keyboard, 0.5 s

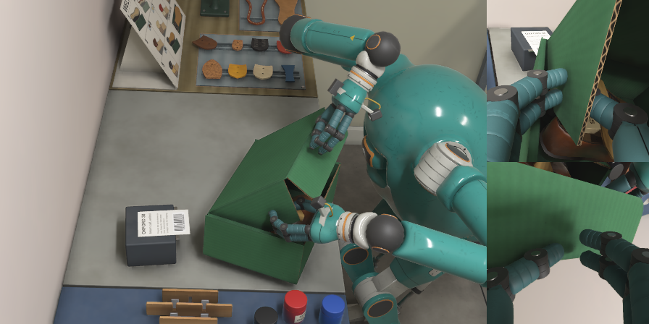R 203 944 1128, -52 74 -43, 16 -41 -90, 14, tips 0 -12 143, 12 19 147, -12 19 147. L 126 1046 1012, -82 32 48, 43 -22 88, 0, tips 0 6 145, 12 -7 145, -12 -11 147. Base. Camera 1231, 3 67 75, 100 -5 0

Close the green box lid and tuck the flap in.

R> a7 r5 z25 thumb 0 -9 1
